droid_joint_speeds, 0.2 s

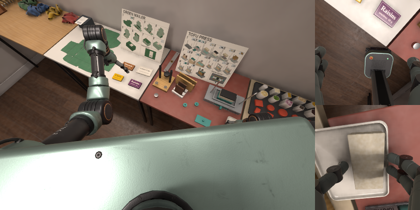R joints -39 55 91 54 -52 -49, 217 -522 38, 0 0 -100, 64 76 0, 61, tips 0 -40 145, 12 39 146, -12 39 147. L joints 37 -6 76 -5 -113 92, 589 193 266, 0 0 -100, 0 -100 0, 126, tips 0 75 145, 12 -74 147, -12 -74 147. Torso joints 945. Base. Camera 111 -9 832, 39 -4 -92, -11 -99 0

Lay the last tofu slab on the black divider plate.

[0.06, -0.07, -0.06, -0.03, -0.03, -0.04, 0.51, 0.000, 0.000, 0.000, 0.000, 0.000, 0.000, 0.000, 0.000, 0.000, 0.00, 0.00, 0.00, 0.00, 0.00, 0.00, 0.00, 0.000, 0.000, 0.000, 0.000, 0.000, 0.000, 0.000, 0.000, 0.000, 0.000, 0.000, 0.000, 0.00]
